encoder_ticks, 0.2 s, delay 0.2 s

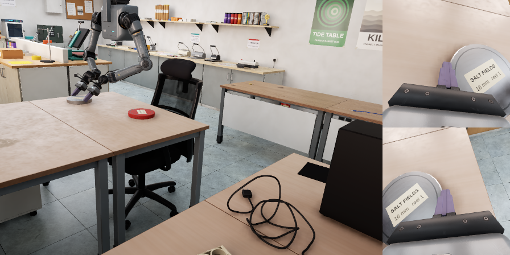R joints 12 17 -80 84 50 -48 -145, 409 -26 33, 72 3 -69, 2 -100 -1, 0. L joints -15 23 -38 98 27 -33 -158, 409 174 34, 72 -2 -69, -2 -100 1, 0. Torso joints 742. Base. Camera 1432 2263 607, -69 -65 -32, -70 71 6
2180,2236,1142,3009,2619,1504,402,0,1883,2311,1611,3162,2355,1671,251,0,742,0,0,2048

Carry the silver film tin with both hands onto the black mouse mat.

2196,2253,1136,3092,2651,1456,353,0,1892,2348,1587,3244,2364,1608,257,0,743,0,0,2048
